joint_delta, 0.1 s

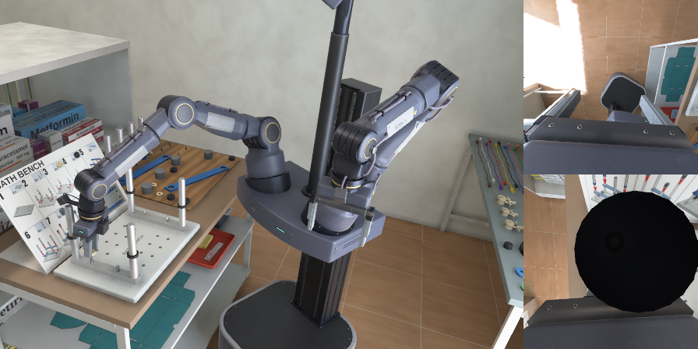R joints -4 69 -8 50 -21 59 60, 670 -213 809, 8 -9 -99, -76 -65 0, 23. L joints -9 -11 -19 112 -24 76 21, 299 348 1065, 0 0 -100, 43 -90 0, 110. Torso joints 502. Base. Camera 966 808 1618, -60 -65 -47, -76 64 8

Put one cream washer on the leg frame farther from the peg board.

R502505499500500494500477 B500500500
